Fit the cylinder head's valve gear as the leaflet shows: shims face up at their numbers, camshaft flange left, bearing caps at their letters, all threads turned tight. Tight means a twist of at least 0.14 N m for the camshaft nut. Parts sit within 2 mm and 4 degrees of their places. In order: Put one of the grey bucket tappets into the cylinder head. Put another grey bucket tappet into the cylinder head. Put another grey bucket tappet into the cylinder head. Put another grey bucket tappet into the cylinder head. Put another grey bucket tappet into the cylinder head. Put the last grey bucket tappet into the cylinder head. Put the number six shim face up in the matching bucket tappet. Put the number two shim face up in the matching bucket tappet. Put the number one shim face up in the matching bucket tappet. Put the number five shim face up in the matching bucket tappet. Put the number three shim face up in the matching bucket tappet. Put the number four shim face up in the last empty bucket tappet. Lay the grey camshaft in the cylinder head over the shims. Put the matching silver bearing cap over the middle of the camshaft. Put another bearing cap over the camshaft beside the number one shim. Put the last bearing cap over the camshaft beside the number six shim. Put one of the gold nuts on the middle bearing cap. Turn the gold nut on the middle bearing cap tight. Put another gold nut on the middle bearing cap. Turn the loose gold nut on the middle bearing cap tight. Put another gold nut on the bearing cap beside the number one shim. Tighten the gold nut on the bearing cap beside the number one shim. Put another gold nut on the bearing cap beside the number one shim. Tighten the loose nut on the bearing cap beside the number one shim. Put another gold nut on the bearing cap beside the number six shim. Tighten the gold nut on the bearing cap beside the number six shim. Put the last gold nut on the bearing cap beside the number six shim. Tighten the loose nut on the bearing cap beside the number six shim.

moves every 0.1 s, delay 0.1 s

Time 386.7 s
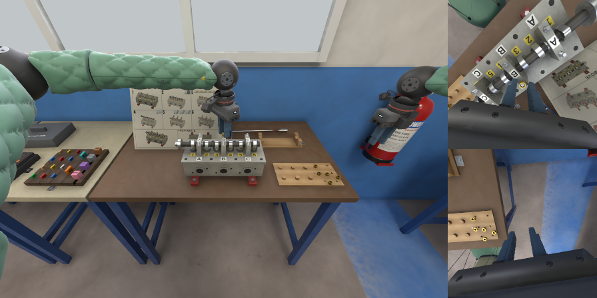C540 R641600379500600500599500515028e684507265 L502598388500600500440500580021e381532350 E500539

L499498499500496499500
L498498499500477499500e503498501
L498498499500457500500
L498498499500446500500e506492501
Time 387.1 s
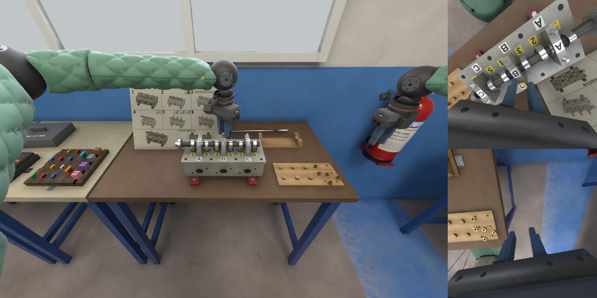C540 R641600379500600500599500515028e684507265 L501598387500600500424500564021e381531350 E500539

L498498499500445500500
L498498499500445500500
L498498499500443500500e506492501
L498499499500445500500
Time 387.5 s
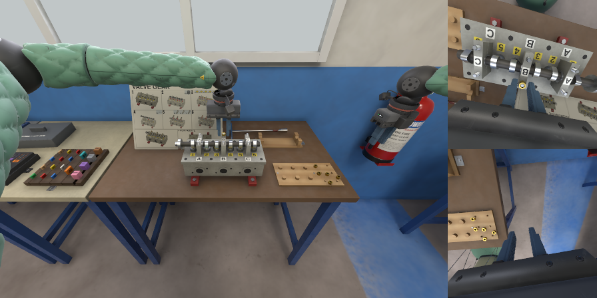C540 R641600379500600500599500515028e684507265 L501598387500600500401500490021e381527349 E500539

L499498498500445500500e507491501
L499499498500443499500
L499498498500444500500e506490500
L499498498500444500500
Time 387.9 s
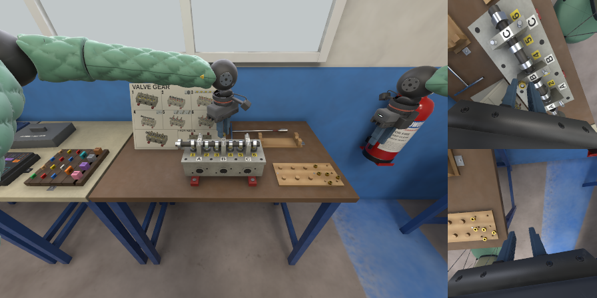C540 R641600379500600500599500515028e684507265 L501598387500600500438500421021e382522349 E500539

L500498499501445500500
L499499499501444500500e508489500
L499498498500445500500
L499498498500445500500
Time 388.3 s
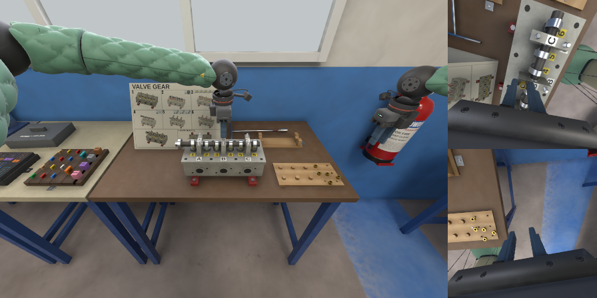C540 R641600379500600500599500515028e684507265 L501597387500600500513500401021e383517347 E500539

L499498499500443500500e509488500
L500499499500443500500
L500498499500444500500e511486500
L500498499500445500500
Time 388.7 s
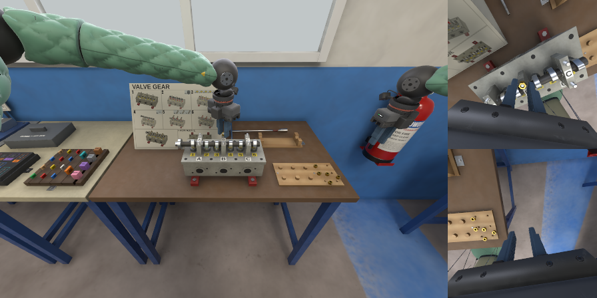C540 R641600379500600500599500515028e684507265 L501597387500600500581500441021e385510346 E500539

L499498499501444500500e511485499
L499499499500444500500
L499498499500444500500e513484498
L499498499500443500500
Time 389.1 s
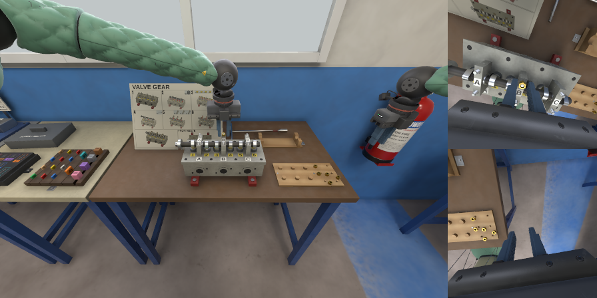C540 R641600379500600500599500515028e684507265 L501598387500600500598500517021e388504344 E500539

L499498499500444500500
L499499499500444500500e516483498
L499498499500449500500
L499498499500467500500
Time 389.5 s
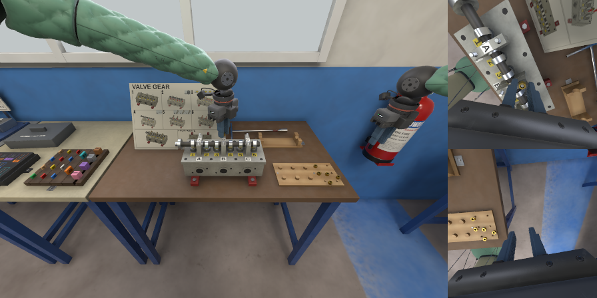C540 R641600379500600500599500515028e684507265 L501598387500600500555500583021e392495342 E500539

L499499499500487500500
hold
L499498499500501500479
L499498499
